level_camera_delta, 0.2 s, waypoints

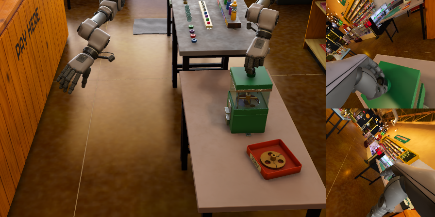R -358 895 1400, -35 90 -24, -35 -37 -86, 96, tips 15 -12 123, 26 105 124, 5 106 125, -16 106 122, -40 102 103. L 368 889 1529, 1 100 0, 53 -1 85, 20, tips 15 -30 124, 22 -64 125, 5 -66 125, -12 -42 56, -28 -40 51. Base. Camera 1179, 0 58 81, 100 1 0

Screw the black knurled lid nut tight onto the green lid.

R501500499500500500500t500500500 L502500498500550501485t503461481i499519493m500519491r500501501l500501500 B500500500
